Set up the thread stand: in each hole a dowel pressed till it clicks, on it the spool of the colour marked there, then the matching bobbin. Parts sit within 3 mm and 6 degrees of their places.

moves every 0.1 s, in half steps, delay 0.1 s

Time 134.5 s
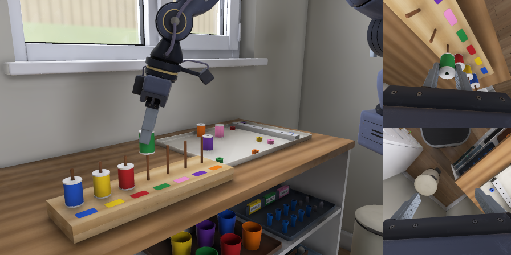C514 R649503486500600500400500492110e701410439 L475544400474597499501500400030e544430405

L502548499
L503550498
L502546499
L502536499
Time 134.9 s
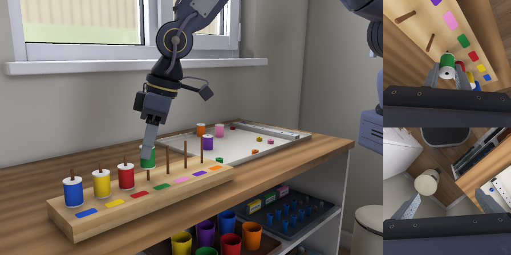C514 R649503486500600500400500492110e701410439 L475553400474597499501500400030e539435405

L502522499
L503510498
hold
L502500499
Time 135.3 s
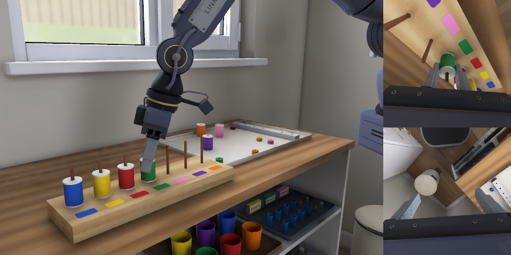C514 R649503486500600500400500492110e701410439 L475559400474597499501500400030e536438404

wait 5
L502500499
hold
hold
L502500499500500500514
hold
hold
hold
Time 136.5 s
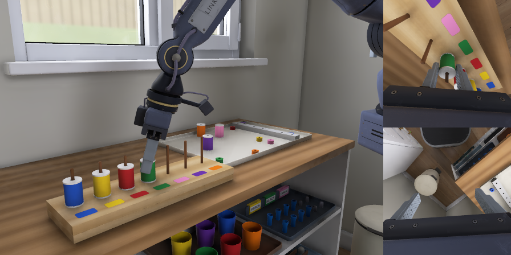C514 R649503486500600500400500492110e701410439 L475559400474597499501500400040e536439405

hold
hold
L502476499
L503452500
L506428513500502500500
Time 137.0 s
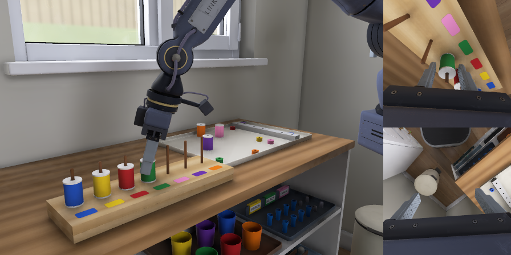C514 R649503486500600500400500492110e701410439 L475556400474597499501500400044e538436405

L514422527500506500500
L524436554500512500500
L537458579500518500500
L541484596500522500500
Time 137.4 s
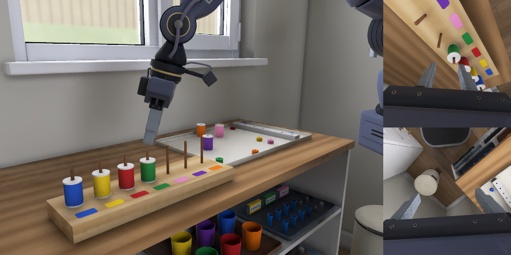C514 R649503486500600500400500492110e701410439 L479542409474597501495500400044e547427409

L542500597500522500500e515490521
L544508599502522499500
L546510600502522499500
L546510600500524500500
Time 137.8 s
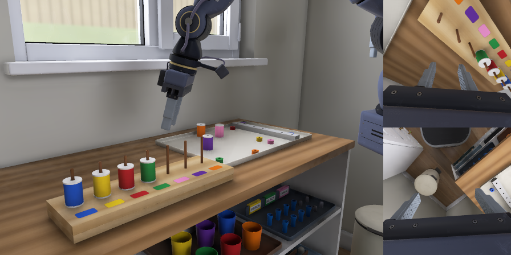C514 R649503486500600500400500492110e701410439 L487542430475597505479500402044e550425414

L546510600500524500500
L544510599500522500500
L544510596500522500500
L545510598502522499500
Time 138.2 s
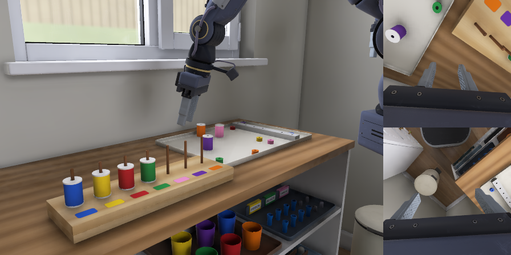C514 R649503486500600500400500492110e701410439 L495545448476597508465499406044e551426421

L544510599502522499500
L544510599501522502500
L545510598501522502500
L546510600500524500500
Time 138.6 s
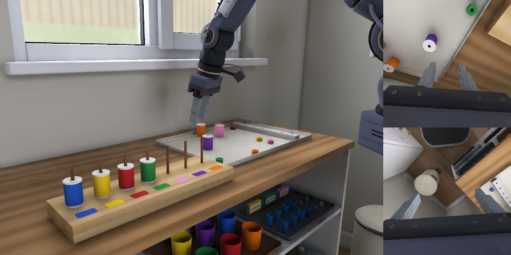C514 R649503486500600500400500492110e701410439 L504547469478597512451500413044e552428431

L544510596500522500500
L546510600502522499500
L548510598502522499500
L544512589500522500500
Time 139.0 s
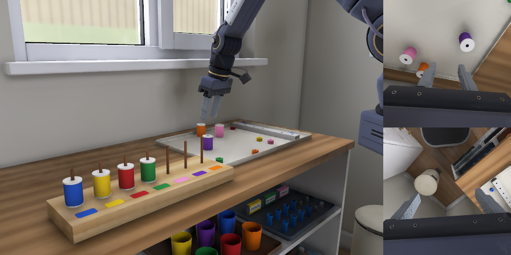C514 R649503486500600500400500492110e701410439 L513550491480597516437500422044e554432442

L544516582501520502500
L535518563501514502500
L528518549502512499500
L514516530502508499500
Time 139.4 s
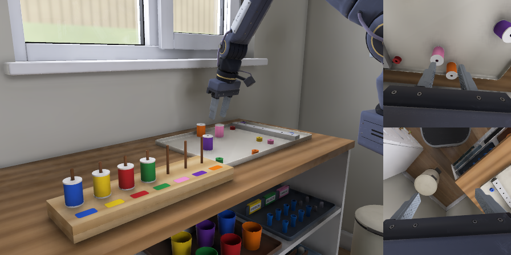C514 R649503486500600500400500492110e701410439 L521554508482597519427500432044e557438451

L506514518
L500508510
hold
hold
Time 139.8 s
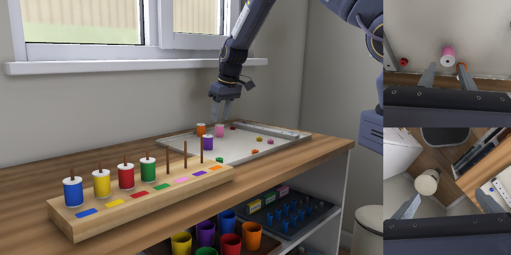C514 R649503486500600500400500492110e701410439 L523557513483597520424500435044e556442455

L502498499
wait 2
L502514499
L502530499
L500538497
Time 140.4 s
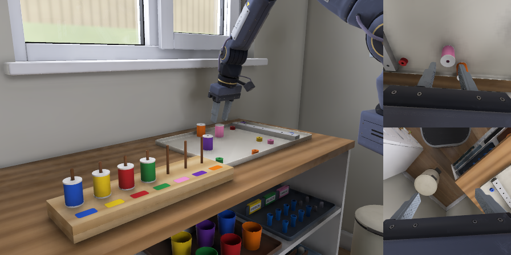C514 R649503486500600500400500492110e701410439 L523558513483597520424501435044e556443455

L502530499500500500484
L503520498
L503510498
hold
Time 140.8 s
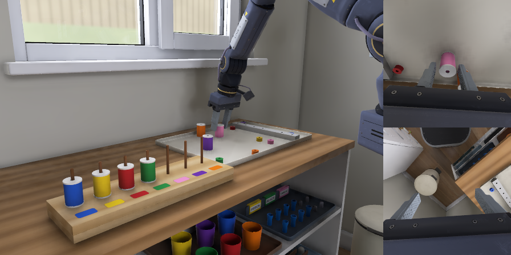C514 R649503486500600500400500492110e701410439 L523565513484597520424500434044e555447458

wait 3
L502498499500500500497
hold
hold
L495478489501500502496
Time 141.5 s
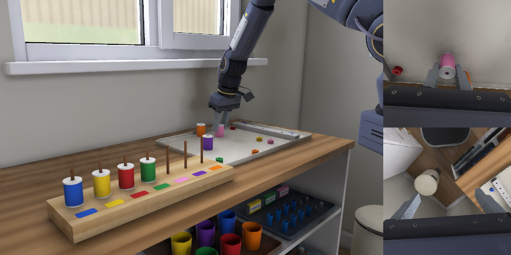C514 R649503486500600500400500492110e701410439 L523566513484597520424501434030e555447458

L487460478501498502500
L471446456500494500500
L458448437500488500500
L447456422500486500500
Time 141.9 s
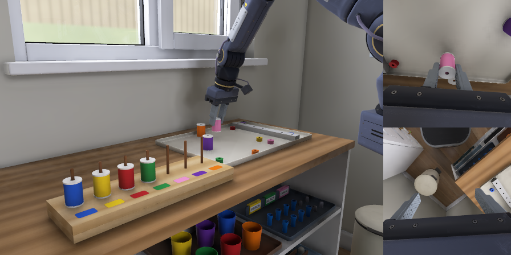C514 R649503486500600500400500492110e701410439 L518558507483597519426500432030e554442453

L446462413500484500500
L446466406499482498500
L448468407500480500500
L452468404498480501500
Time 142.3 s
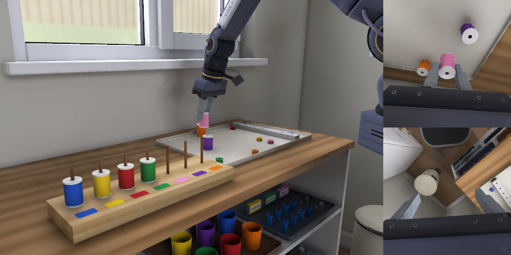C514 R649503486500600500400500492110e701410439 L507550489481597517435501424030e551435441

L455468402498478501500
L456468401500478500500
L459468397500476500500
L463468396500476500500
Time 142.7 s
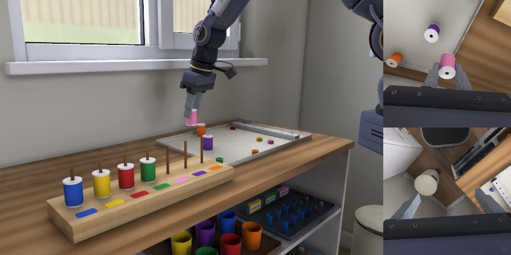C514 R649503486500600500400500492110e701410439 L497544468478597514448500414030e550429429

L467468396500474500500
L472468395500474500500
L472468392500472500500
L475468393500472500500
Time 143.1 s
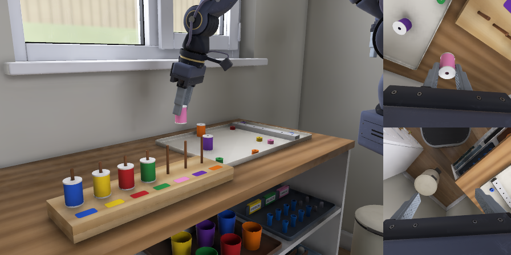C514 R649503486500600500400500492110e701410439 L490538447476597510465501406030e552424419

L481470393500472500500
L487472396498472501500
L490474397498470501500
L495482410500474500500
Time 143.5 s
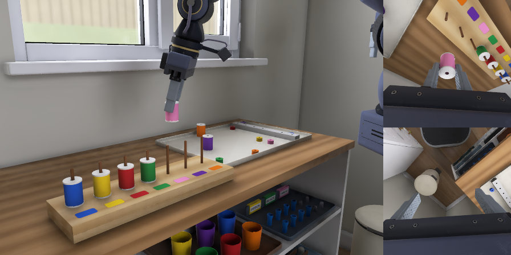C514 R649503486500600500400500492110e701410439 L486532425474597504485500401030e555421411

L499490422500478500500
L499498444500484500500
L497504465500490500500e492504489
L496508481
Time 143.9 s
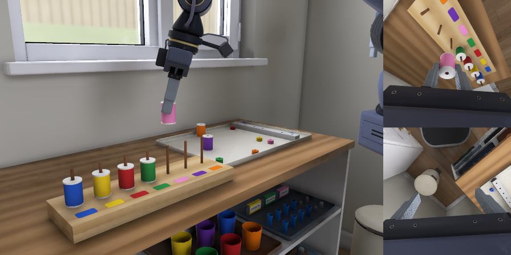C514 R649503486500600500400500492110e701410439 L485531410474597501500501400030e557419408

L497506492500498500500
hold
L502500499
hold
L502498499
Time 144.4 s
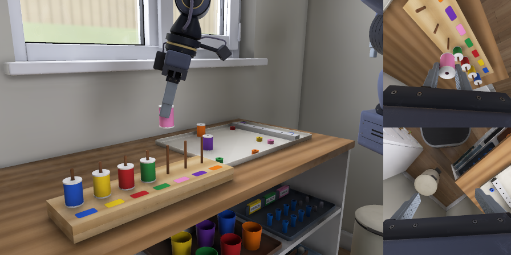C514 R649503486500600500400500492110e701410439 L484532409474597500501501400030e555420407

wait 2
L503522498
L503546498
L502546499
L502530499
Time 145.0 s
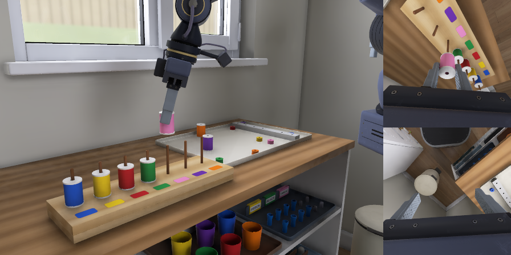C514 R649503486500600500400500492110e701410439 L485537409474597500501500400030e552422408

L503522498
L503518498
L503512498
hold
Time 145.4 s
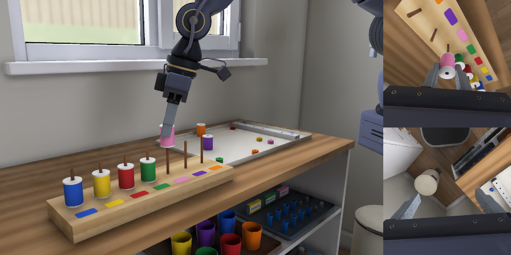C514 R649503486500600500400500492110e701410439 L484543409474597500501501400030e549425408

L502498499
hold
L502500499
L503516498
L503534498
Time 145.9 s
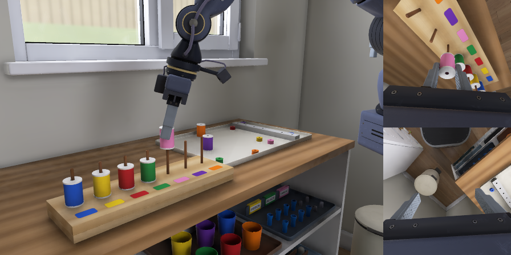C514 R649503486500600500400500492110e701410439 L484544409474597500501501400030e548426408

L502548499
L502550499
L502546499
L502536499
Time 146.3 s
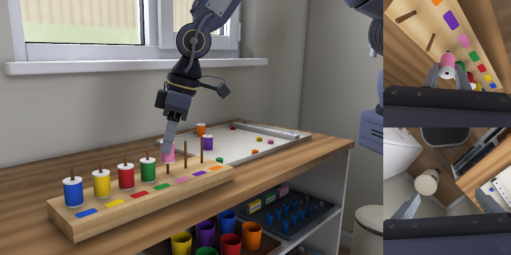C514 R649503486500600500400500492110e701410439 L485553409474597500501500400030e543431409

L502522499
L502510499
L502502499
hold
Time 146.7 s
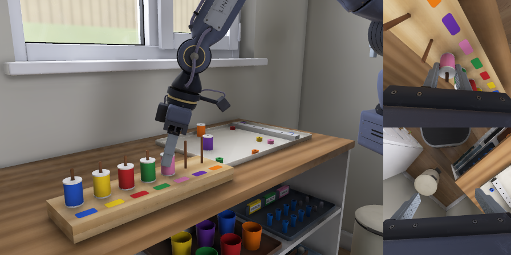C514 R649503486500600500400500492110e701410439 L485559409474597500501501400030e540434409

hold
L502500499500500500514
hold
hold
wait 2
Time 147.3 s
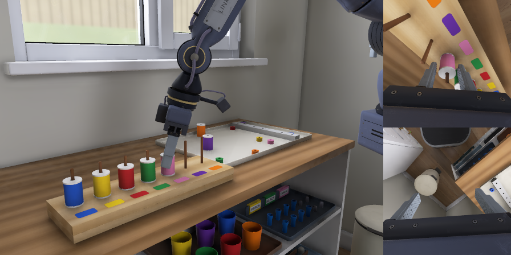C514 R649503486500600500400500492110e701410439 L485559409474597500501500400044e539435409

hold
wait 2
L503476498
L502450499
L504422502
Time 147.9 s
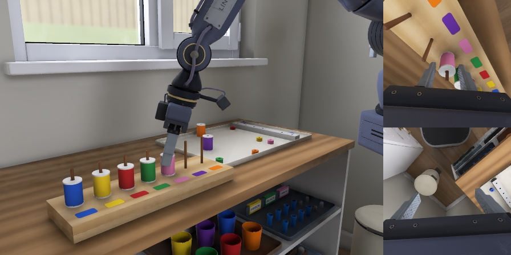C514 R649503486500600500400500492110e701410439 L484556409474597500501500400044e540434409

L508414511500504500500
L517424542500512500500
L529448572500520500500
L538478595500524500500
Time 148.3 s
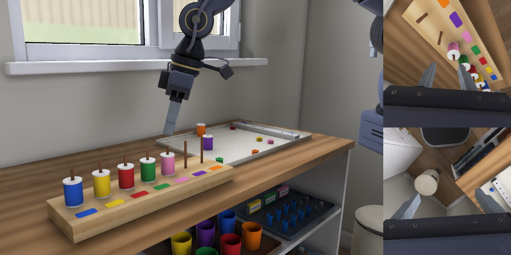C514 R649503486500600500400500492110e701410439 L487541415474597502496501400044e550424410

L542500600500526500500
L542514600500528500500
L542518600500528500500
L542518600500526500500
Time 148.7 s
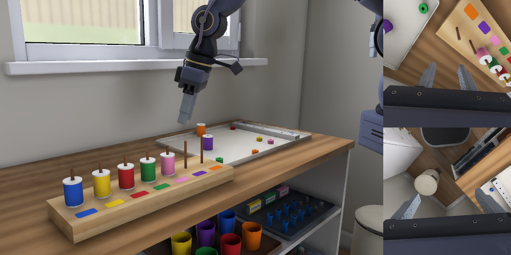C514 R649503486500600500400500492110e701410439 L495541436475597506476500403044e554422415

L543518602500526500500
L542520597500526500500
L542522597502528499500
L541526589502524499500
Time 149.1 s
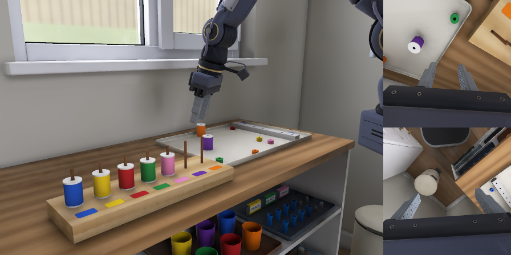C514 R649503486500600500400500492110e701410439 L503546458477597510458500409044e554424425

L540530580501522502500
L532534558501516502500
L522534541500512500500
L509530523
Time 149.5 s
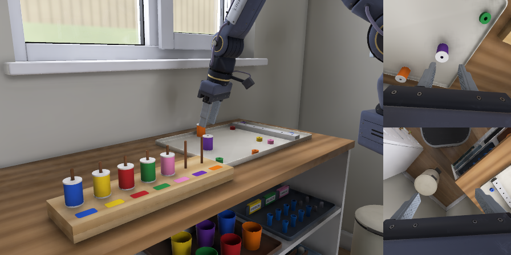C514 R649503487500600500400500492110e701410439 L510553473478597514446500416044e554429435

L501520512
L500510503503502500500
L498504501
L499500498500500500500
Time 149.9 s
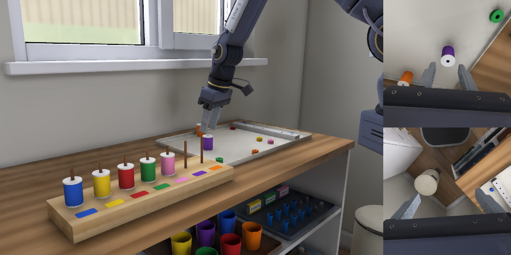C514 R649503486500600500400500492110e701410439 L511557476479597515444500417044e552433439

hold
hold
hold
hold
L503516498
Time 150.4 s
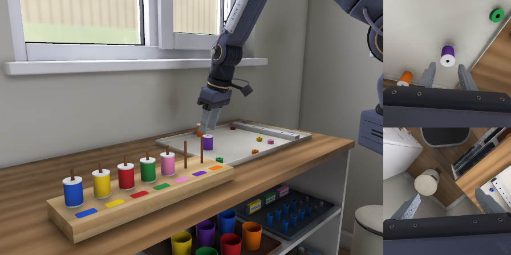C514 R649503486500600500400500492110e701410439 L510557476479597515444500417044e552433439

L503532498
L502536499
L502530499500500500484
L502520499
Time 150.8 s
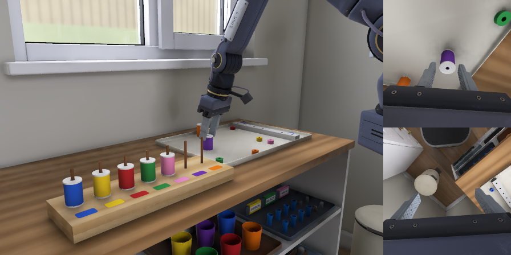C514 R649503487500600500400500492110e701410439 L510563476479597514444500417044e550437442

L502510499
hold
L503500498
hold
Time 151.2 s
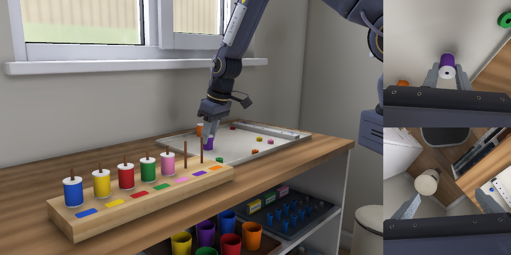C514 R649503486500600500400500492110e701410439 L510566476479597514444500417031e549439443

hold
L502498499500500500496
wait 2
L496478491
L489456478501498502500
L477438457501496502500
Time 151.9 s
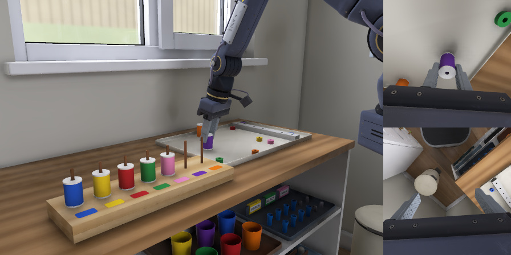C514 R649503487500600500400500492110e701410439 L510563475479597514444500417031e549438442

L468434437500492500500
L462436422499488498500
L461440410500482500500
L463442403500478500500e512466427
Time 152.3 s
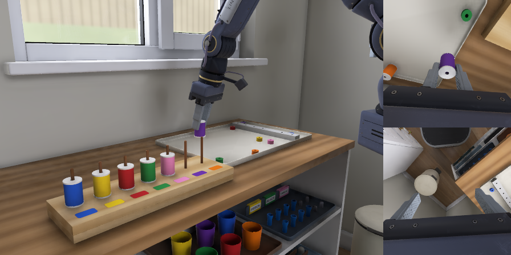C514 R649503486500600500400500492110e701410439 L503550461478597513450500414031e550429429

L468442400500474500500
L474444398500468500500
L479446397500464500500
L488454403500464500500
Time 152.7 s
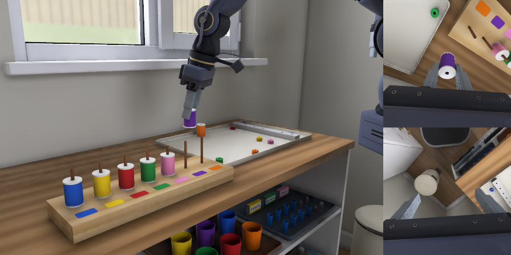C514 R649503486500600500400500492110e701410439 L496538440476597508469500405031e555422415

L493460411499466498500
L500470424499468498500
L501480440498472501500
L501492457498480501500
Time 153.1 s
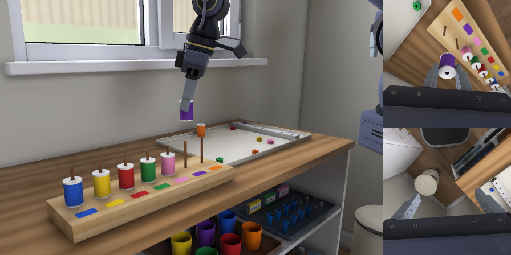C514 R649503486500600500400500492110e701410439 L495531423475597502493500400031e561417409

L500498473500488500500
L498504484500492500500
L499506491
hold
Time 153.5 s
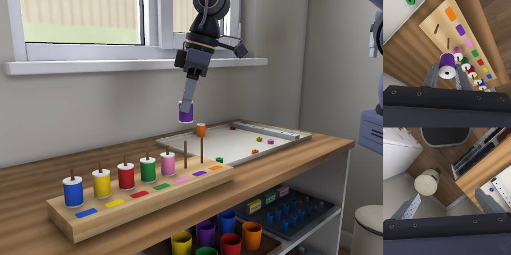C514 R649503486500600500400500492110e701410439 L494532418475597499502500400031e561417408

hold
hold
L502524499
L502548499
L502550499
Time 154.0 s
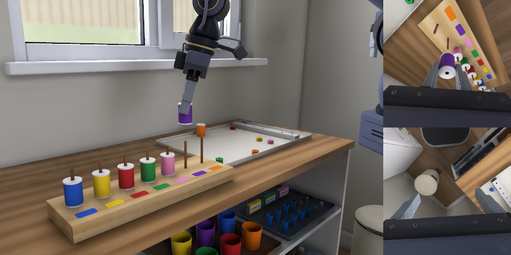C514 R649503486500600500400500492110e701410439 L494535418475597499501500400031e558419410

L502532499
L503520498
L503516498
L503510498
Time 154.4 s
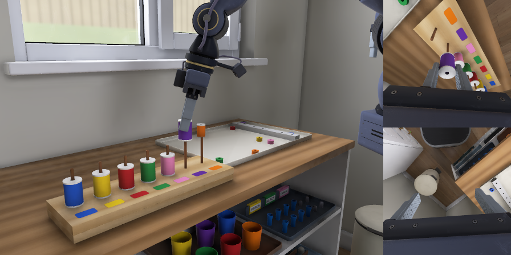C514 R649503486500600500400500492110e701410439 L494542418475597499501500400031e554421412

L502504499
hold
hold
L502516499
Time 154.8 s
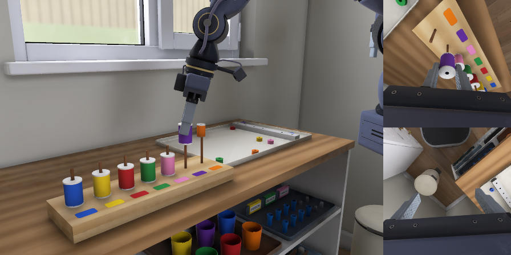C514 R649503486500600500400500492110e701410439 L494544418475597499501500400031e553422412

L502534499
L502548499
L503552498
L503546498
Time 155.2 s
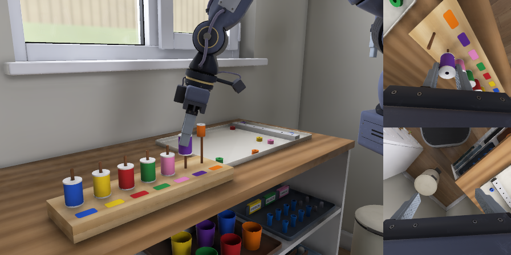C514 R649503486500600500400500492110e701410439 L494552418475597499501500400031e549426414

L503534498
L502522499
L502512499
hold
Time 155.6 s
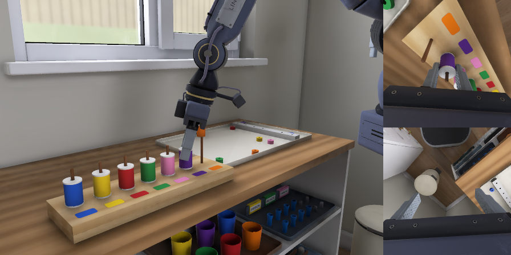C514 R649503486500600500400500492110e701410439 L494559418475597499501500400031e544431415

hold
L503500498500500500513
hold
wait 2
L502498499
